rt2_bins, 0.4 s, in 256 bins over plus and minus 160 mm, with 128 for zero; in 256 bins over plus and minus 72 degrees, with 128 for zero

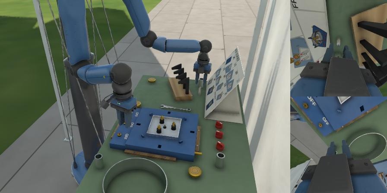R 339 -330 172, 0 1 -100, 98 -18 0, 24. L 513 302 83, 0 0 -100, -100 1 0, 34. Base. Camera 735 -1004 768, -35 78 -52, 91 40 -1

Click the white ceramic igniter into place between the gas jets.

0 114 82 133 128 128 102 190 128 128 128 128 128 128 162 128 128 128
